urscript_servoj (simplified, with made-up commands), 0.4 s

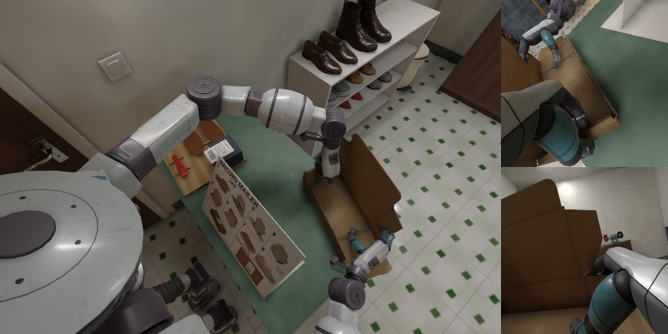R joints 32 47 -24 113 -15 -26 109, 744 -243 833, 62 57 -53, 78 -46 42, 66, tips 24 16 150, 30 102 154, 6 104 154. L joints 113 25 -97 76 104 -70 -62, 783 30 850, 11 29 -95, 32 89 31, 20, tips 23 -39 152, 30 -77 153, 5 -80 153. Torso joints 422. Base. Camera 308 -216 1735, 26 44 -86, 79 -61 -7
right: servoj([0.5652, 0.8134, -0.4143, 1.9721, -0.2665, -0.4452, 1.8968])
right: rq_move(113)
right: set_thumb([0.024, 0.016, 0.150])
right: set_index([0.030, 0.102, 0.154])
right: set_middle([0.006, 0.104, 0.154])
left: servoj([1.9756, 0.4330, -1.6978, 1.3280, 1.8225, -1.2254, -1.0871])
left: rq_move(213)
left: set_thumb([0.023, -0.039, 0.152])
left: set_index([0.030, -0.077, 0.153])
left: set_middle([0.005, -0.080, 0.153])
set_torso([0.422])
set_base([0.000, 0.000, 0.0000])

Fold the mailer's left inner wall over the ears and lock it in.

right: servoj([0.5625, 0.8015, -0.4194, 1.9470, -0.3097, -0.4164, 1.8736])
right: rq_move(90)
right: set_thumb([-0.001, 0.005, 0.146])
right: set_index([0.031, 0.101, 0.155])
right: set_middle([0.006, 0.104, 0.155])
left: servoj([1.9728, 0.4259, -1.6968, 1.3127, 1.8258, -1.2318, -1.0956])
left: rq_move(248)
left: set_thumb([0.024, -0.062, 0.144])
left: set_index([0.030, -0.065, 0.150])
left: set_middle([0.006, -0.074, 0.151])
set_base([0.000, 0.000, 0.0001])
